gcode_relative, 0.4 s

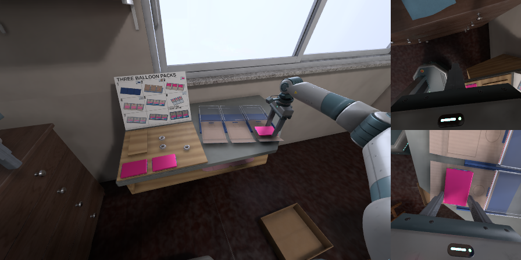R 678 -538 30, 0 0 -100, 99 -13 0, 75. L 469 468 212, 0 0 -100, 100 0 0, 0. Base. Head -9 40. Camera 138 -13 556, 75 -12 -65, -16 -99 0

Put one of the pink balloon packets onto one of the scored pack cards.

T1 G91 G1 X1.0 Y0.4 Z-9.2 A-0.3 B-1.4 C0.5 S69.2
